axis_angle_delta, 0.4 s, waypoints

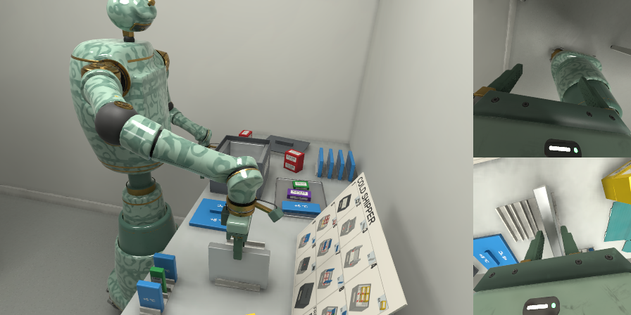R 475 -522 982, -1 0 -100, -10 -100 0, 33. L 237 267 763, -1 0 -100, 0 -100 0, 110. Base. Camera 501 -1064 1498, -6 90 -44, 100 8 2

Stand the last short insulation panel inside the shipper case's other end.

right position: -0.1 0.0 0.0; gripper: 2.7
left position: 0.0 0.0 0.0
base: 0.0 0.0 0.0
